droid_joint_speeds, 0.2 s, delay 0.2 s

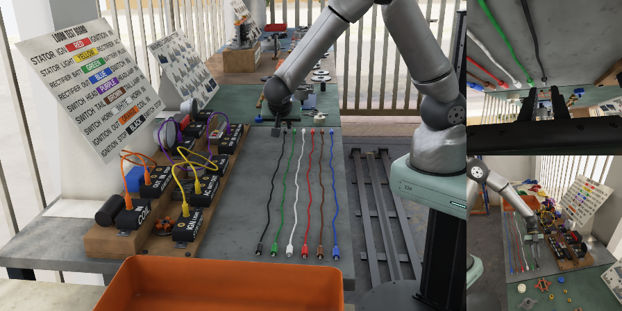R joints 28 25 -16 118 -49 58 -47, 239 -395 46, -58 -46 -68, 62 -78 0, 20. Torso joints 425. Base. Camera 1241 560 527, -59 -71 -39, -75 65 -5

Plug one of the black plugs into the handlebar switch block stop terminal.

[0.04, 0.02, -0.02, 0.02, -0.03, -0.06, 0.00, 0.82, 0.000, 0.000, 0.000, 0.00]
